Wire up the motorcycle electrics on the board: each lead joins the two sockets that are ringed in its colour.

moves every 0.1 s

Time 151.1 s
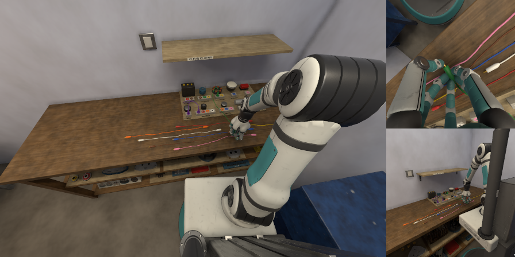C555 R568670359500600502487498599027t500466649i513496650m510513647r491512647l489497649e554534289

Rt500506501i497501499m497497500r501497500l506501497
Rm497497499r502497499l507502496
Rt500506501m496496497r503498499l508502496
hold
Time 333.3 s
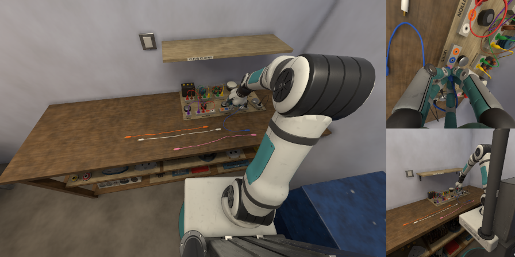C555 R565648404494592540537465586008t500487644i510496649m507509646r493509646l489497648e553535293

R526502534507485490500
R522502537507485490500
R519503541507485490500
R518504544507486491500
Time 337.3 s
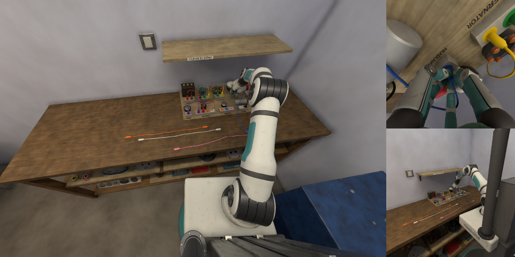C555 R583666457500587549499451587006t500489643i510497648m507508646r494510645l490499648e563572335

R500510502
R500512502
hold
hold
R500509501
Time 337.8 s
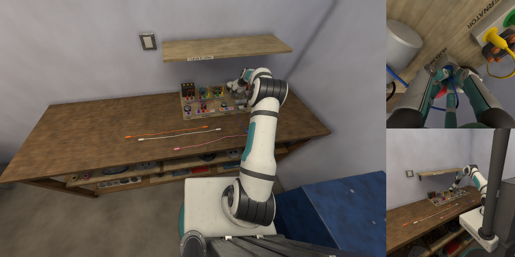C555 R583667457500587549499451587006t500489643i510498648m507508646r494510645l490499648e564572335

R500505500
R500502500
R500500499
hold
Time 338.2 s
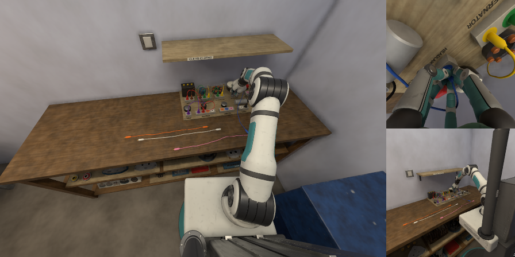C555 R583666456499587549499451587006t500489643i510497648m507508646r494509645l489499648e563571334

R500500499
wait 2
R500501500t500518487i463512466m480474472r519473473l537509467
R500503500t500509495i479506482m489485486r510485487l521505483
Rt500496502i500500495m500501498r499500498l500498496
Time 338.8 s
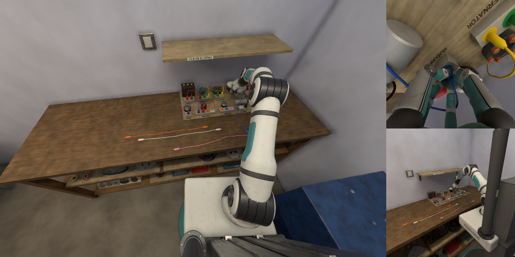C555 R583666456499587549499451587006t500489643i510497648m507508646r494509645l489498648e563571334

Rt500492504i508497499m505507501r495506501l492496499
Rt500491504i509497500m505508502r494507502l492495500
R500499498t500492503i509496500m505508502r494506502l492495500
R500493494t500496501i504498500m502503501r497503501l496498500
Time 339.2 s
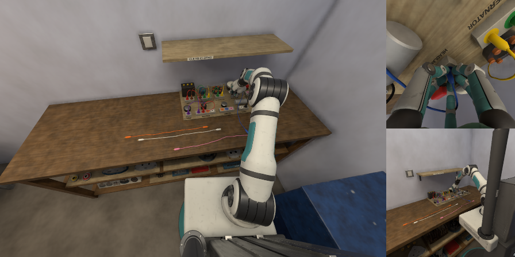C555 R582667456499587549499451587023t500481646i518494646m512516647r489516646l482494646e563571334

R500490489t500498501l499500500
R501487484t500501500i499500501m499499500r501500500
R501486480t500502500r501499500
R500483475
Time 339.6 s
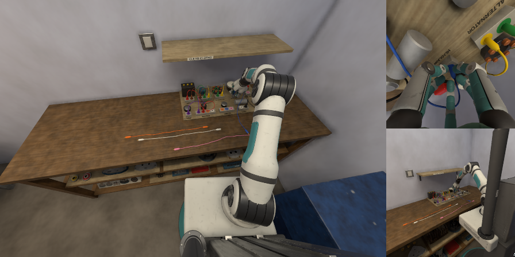C555 R583662450499587549499451587025t500480647i519493647m512516647r488516647l481494646e563564329

R500480470
R501475462
R501472457
R501470455
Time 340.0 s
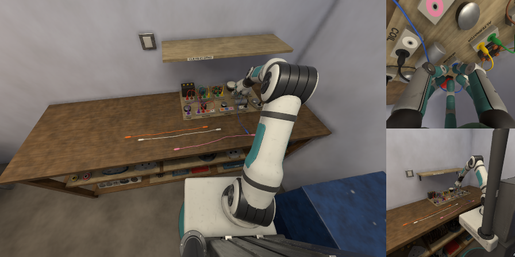C555 R583654437500587549499451587023t500480647i519494647m512516647r489516647l481494646e562550316

R500471455
R501476453498498500500
R503482450495497499500
R505491449491494498500
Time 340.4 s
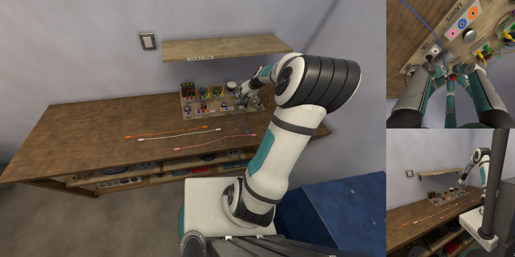C555 R584642415499588547496453588023t500480647i519494647m512516647r489516647l481494646e559539299

R506499449488490498500
R508506451486488498500
R507508453486488497500
R507509454485488497500
